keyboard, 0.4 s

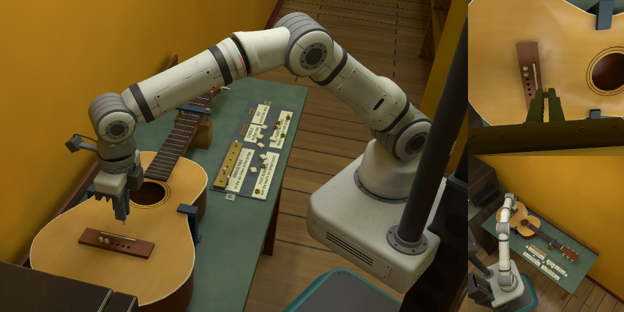R -182 773 810, 1 100 0, 24 -1 97, 7. Base. Camera 940, 3 61 79, 100 -5 0

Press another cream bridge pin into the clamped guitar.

> a12 s18 x7
